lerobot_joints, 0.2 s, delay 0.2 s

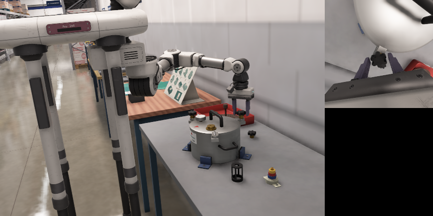R joints -57 98 93 112 84 84 -95, 699 3 181, 0 0 -100, -64 77 0, 51. Torso joints 690. Base. Camera -26 -1242 660, 25 92 -29, 95 -29 -9
{"j1.pos": -56.6, "j2.pos": 97.7, "j3.pos": 93.1, "j4.pos": 112.5, "j5.pos": 84.1, "j6.pos": 84.3, "j7.pos": -95.1, "grip.pos": 46, "t1.pos": 689.8, "forward.pos": 0.0, "left.pos": 0.0, "turn_left.pos": 0.0}

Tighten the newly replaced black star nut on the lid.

{"j1.pos": -56.4, "j2.pos": 100.4, "j3.pos": 94.8, "j4.pos": 112.6, "j5.pos": 82.3, "j6.pos": 81.8, "j7.pos": -147.6, "grip.pos": 10, "t1.pos": 689.8, "forward.pos": -0.1, "left.pos": 0.0, "turn_left.pos": 0.0}
